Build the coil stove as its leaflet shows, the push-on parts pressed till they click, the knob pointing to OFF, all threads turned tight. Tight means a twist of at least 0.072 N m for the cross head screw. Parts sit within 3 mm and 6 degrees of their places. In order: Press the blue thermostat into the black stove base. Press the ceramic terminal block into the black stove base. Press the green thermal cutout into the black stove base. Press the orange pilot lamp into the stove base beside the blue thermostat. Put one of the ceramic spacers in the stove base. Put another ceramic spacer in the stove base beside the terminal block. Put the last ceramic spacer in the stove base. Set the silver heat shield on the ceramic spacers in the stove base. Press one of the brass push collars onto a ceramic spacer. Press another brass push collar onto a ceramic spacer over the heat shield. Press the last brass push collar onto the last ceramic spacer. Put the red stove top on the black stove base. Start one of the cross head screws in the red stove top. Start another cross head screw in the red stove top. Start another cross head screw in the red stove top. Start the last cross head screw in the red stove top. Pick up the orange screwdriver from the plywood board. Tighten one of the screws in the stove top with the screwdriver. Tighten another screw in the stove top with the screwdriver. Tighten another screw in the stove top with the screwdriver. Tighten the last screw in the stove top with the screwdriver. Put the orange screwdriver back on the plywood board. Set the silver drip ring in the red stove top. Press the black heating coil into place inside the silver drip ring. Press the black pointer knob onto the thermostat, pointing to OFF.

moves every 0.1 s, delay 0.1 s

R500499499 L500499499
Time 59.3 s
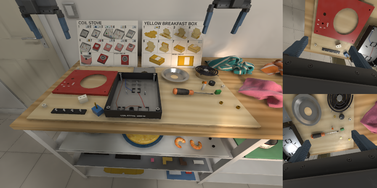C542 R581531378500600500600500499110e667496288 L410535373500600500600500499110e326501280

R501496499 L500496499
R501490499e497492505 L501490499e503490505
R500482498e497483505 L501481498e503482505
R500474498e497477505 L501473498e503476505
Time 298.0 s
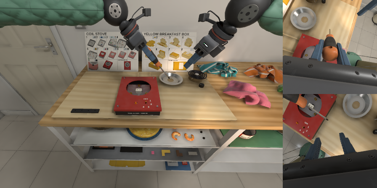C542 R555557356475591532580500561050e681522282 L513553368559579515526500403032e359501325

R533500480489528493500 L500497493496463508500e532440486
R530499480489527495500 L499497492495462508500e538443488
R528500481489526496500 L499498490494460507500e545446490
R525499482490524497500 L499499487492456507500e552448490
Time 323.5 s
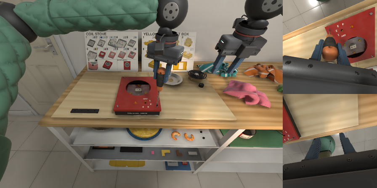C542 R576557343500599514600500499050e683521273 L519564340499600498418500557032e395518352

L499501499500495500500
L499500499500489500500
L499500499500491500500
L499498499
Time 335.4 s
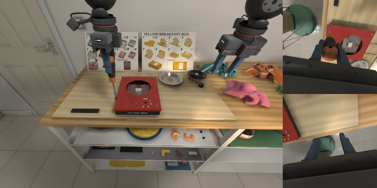C542 R577557343500599514600500499050e684521273 L472552341495600500510500599032e364460290

hold
hold
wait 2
L499499499500500498500
L499499499500500497500
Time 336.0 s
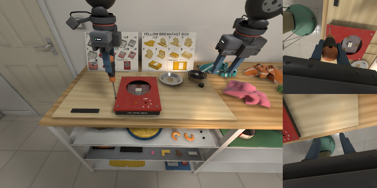C542 R577557343500599514600500499050e684521273 L472552341496600500510500599032e364460290

hold
hold
L499498499
hold
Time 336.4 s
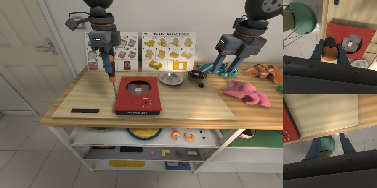C542 R577557343500599514600500499050e684521273 L472552341498600500510500599032e363461290

hold
hold
L498499499
hold
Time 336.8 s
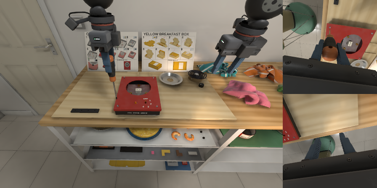C542 R577557343500599514600500499050e684521273 L472552341498600500510500599032e363461290

hold
L499499499
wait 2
L499504499
L499510499
L499517499
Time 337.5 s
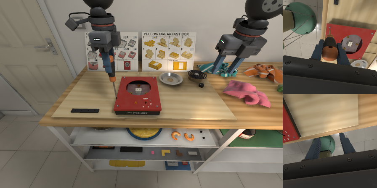C542 R577557343500599514600500499050e684522273 L472554341498600500510500599032e363462291

L499519499
L499516499
L498511498
L498508498
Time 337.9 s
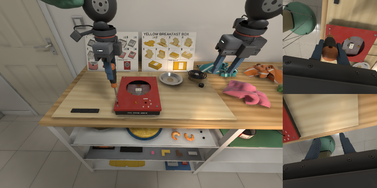C542 R577557343500599514600500499050e684521273 L472561341498600500510500599032e364463294

L499506499
L499503499e505500506
hold
L499502499
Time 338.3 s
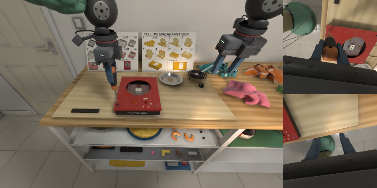C542 R577557343500599514600500499050e684522273 L472563341498600500510500599032e364463295

hold
hold
L499502499500523499500
L499502499500547499500e486526519
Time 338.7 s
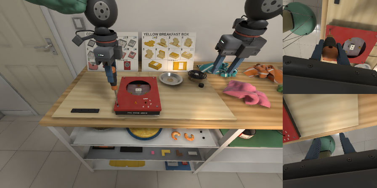C542 R577557344500599514600500499050e684522274 L472563341497600500513501599032e363465296

L498502499500558499500
L498501499500557499500e484531519
L499501498500558499500e486530518
L499501498500558499500
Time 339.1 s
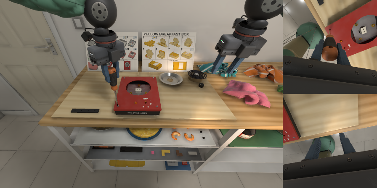C542 R577557343500599514600500499050e684521273 L472563341499600501580501560032e356476302

L499501499500559499500e489528517
L499501499500557499500
L499501499500558499500e492526515
L499501499500558499500
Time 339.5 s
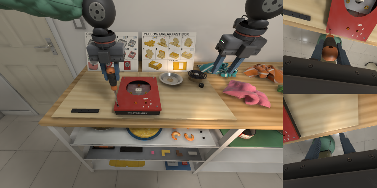C542 R577557343500599514600500499050e684522273 L472563341500600502598501480032e352487307

L499501499500559499500e493527515
L499501499500558499500
L499501499500558499500e496524513
L499501499500557499500
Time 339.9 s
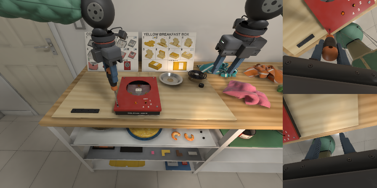C542 R577557343500599514600500499050e684522273 L472564341501600501550500413032e349497312

L499501499500558499500e498523512
L499501499500558499500
L499501499500558499500e499521512
L499501499500559499500
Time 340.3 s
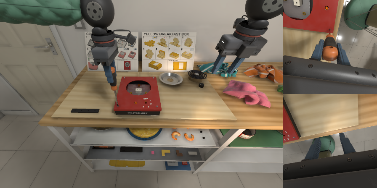C542 R577557343500599514600500499050e684521273 L472563341501600499469500405032e348504316

L499501499500558499500e501521512
L500501499500557499500
L500501499501557499500e502519511
L499501499500559499500
